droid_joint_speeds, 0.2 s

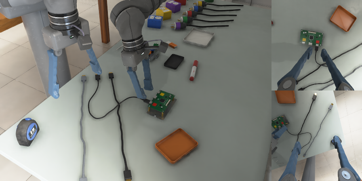R joints 97 36 -94 98 131 -109 94, 536 -154 1007, 0 0 -100, 6 -100 0, 124. L joints 77 22 -89 93 96 -105 121, 582 63 875, 25 7 -97, 29 -96 0, 34. Camera 1017 -390 1411, -55 52 -65, 68 73 1

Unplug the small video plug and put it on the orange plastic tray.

[0.00, 0.00, 0.00, 0.00, 0.00, 0.00, 0.00, 0.00, -0.09, -0.02, -0.02, -0.05, -0.12, 0.07, -0.04, 0.78]
